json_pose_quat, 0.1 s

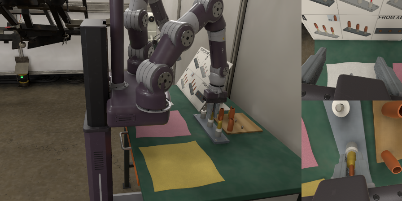R 370 -30 893, -1 0 -100, 100 2 -1, 17. L 295 367 1077, 47 3 -88, -12 -99 -9, 94. Base. Camera -97 -981 1414, 17 90 -41, 99 -16 4
{"right": {"position": [0.370, -0.030, 0.893], "rotation": [0.002, -0.698, -0.716, 0.002], "gripper": 0.017}, "left": {"position": [0.295, 0.367, 1.077], "rotation": [0.031, -0.968, 0.068, -0.241], "gripper": 0.094}, "base": [0.000, 0.000, 0.000]}

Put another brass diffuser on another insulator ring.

{"right": {"gripper": 0.034}}
